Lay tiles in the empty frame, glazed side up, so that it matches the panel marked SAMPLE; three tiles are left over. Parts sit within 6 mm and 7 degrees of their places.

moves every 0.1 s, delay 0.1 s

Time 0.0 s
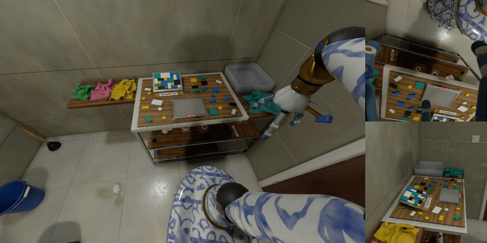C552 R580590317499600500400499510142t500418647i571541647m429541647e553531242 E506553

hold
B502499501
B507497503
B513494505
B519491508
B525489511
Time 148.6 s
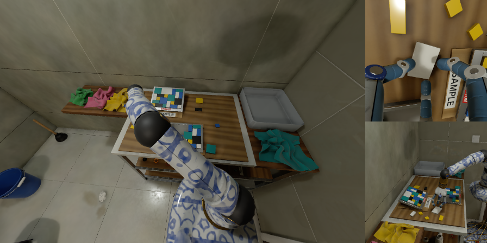C552 R434654376490597523557487581040t500472647i524514646m476514647e478570294 E506553

R459506533516500508500
R461510531515500508500
R467512525512499506500
R476512519509499505500
R488507510
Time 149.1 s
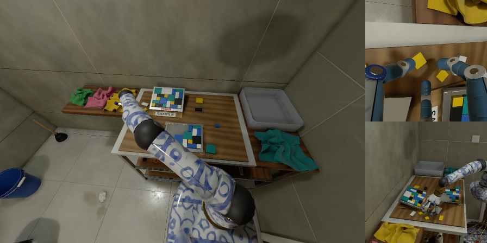C552 R415659391480588543559476577040t500472647i524514646m476514647e473586299 E506553

R497502504
R500500501501500501500
hold
R500500500
R500504500
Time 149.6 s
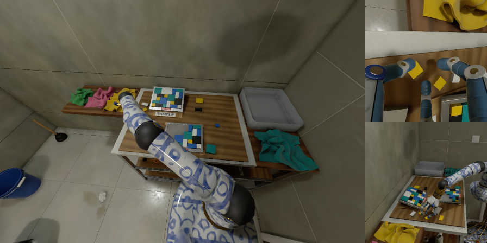C552 R414660392478587545559475577040t500472647i524514646m476514647e473587299 E506553

R500509500
R500512500
R500512500
R500509500
R500506499
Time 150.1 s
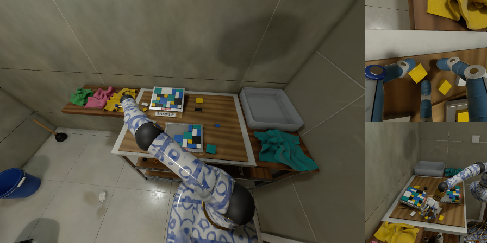C552 R413666392478587545559475577040t500472647i524514646m476514647e472589300 E506553

hold
R500501500
hold
hold
R500501500
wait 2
R501501500t500502500i498499500m503499500
Rt500508500i493496500m508496500
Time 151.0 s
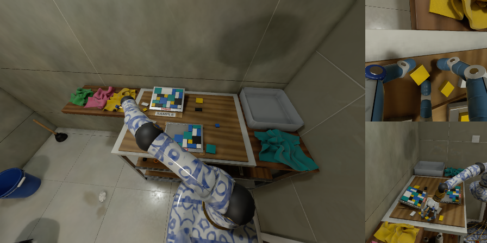C552 R413667392478587545559475577039t500473646i524514646m476514647e472590300 E506553

Rt500511500i490494500m511494500
Rt500511500i490494500m511494500
Rt500500499i499499499m502497498
Rt500502497i499499497m504494495
Rm504493495
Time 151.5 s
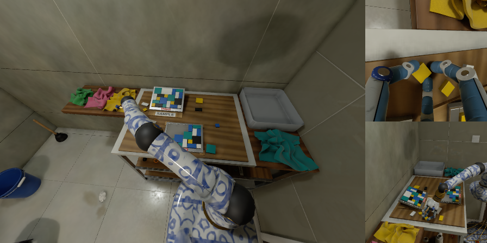C552 R414667392478587545559475577025t500478647i516509646m482513647e472590300 E506553

R500498500m504494497
R500495500t500502499i501501500m502495498
R500491500i502501501m501496499
R500489500
R500489500
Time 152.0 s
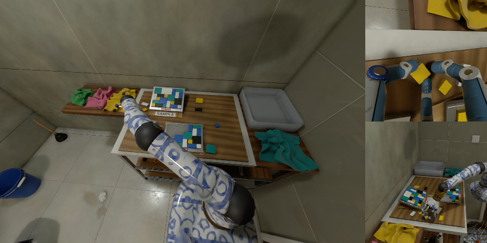C552 R414664392478587545559475577026t500477646i516509644m482511646e472589300 E506553

R500490500
R500494500
hold
R500499500
hold
R502499498500499500500
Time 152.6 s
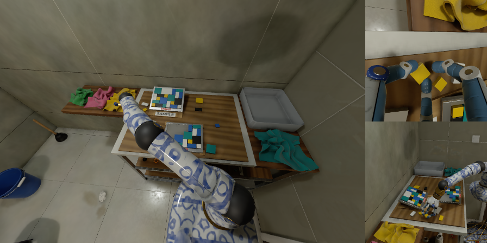C552 R413661392478587545559475577027t500477646i516509645m482511646e473587299 E506553

R512494493498495499500e504482494
R523487486496490499500e512465493
R532486481494487499500
R536489478494486499500
R536493477494485500500
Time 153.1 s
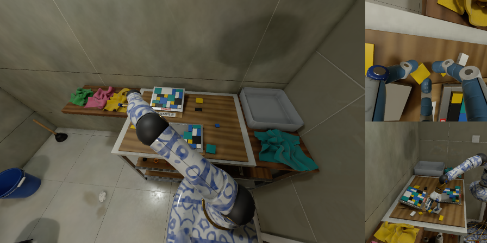C552 R426656384472590534543480588027t500477646i517509645m482511646e481569297 E506553

R537496476493484500500t500504499m502495499
R538498476493484500500i499500500
R538500476494485501500i498499500m503494498
R538500476494485502500
R537500477494485502500
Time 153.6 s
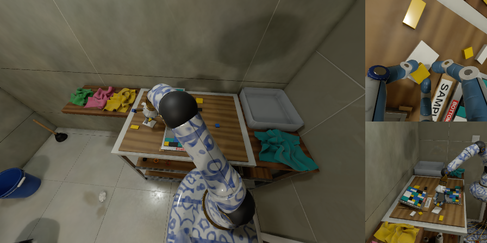C552 R446655370462591516516489598026t500477646i515509645m480511647e500553300 E506553

R538500477495484503500m504495498e529485504
R538500477495484503500e527488503
R537501477495485504500
R538502476495485505500
R538504476496485505500
